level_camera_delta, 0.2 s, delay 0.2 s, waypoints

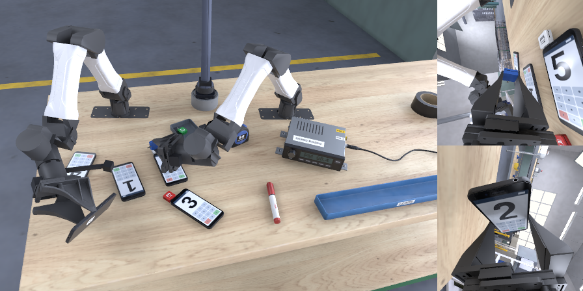R -261 672 500, 49 28 -83, 44 -90 -4, 67. L -138 682 762, -93 23 28, 14 95 -29, 25. Camera 765, 4 66 75, 100 -6 0

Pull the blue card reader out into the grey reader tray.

R484503496509491528490 L523505538478507479490
